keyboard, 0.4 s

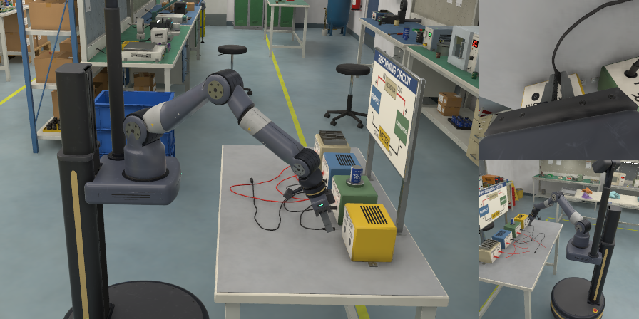R 294 800 1495, 38 92 0, -1 0 100, 10. Base. Camera 853, 1 37 93, 100 -3 0

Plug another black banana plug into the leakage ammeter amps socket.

> d12 r1 q1 j1 x10
